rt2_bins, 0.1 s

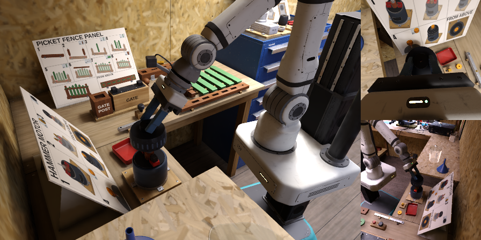R 529 13 225, 61 2 -79, 2 -100 0, 41. Camera 636 533 614, -29 -76 -58, -94 34 2

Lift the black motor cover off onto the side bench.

0 128 128 129 128 128 128 183
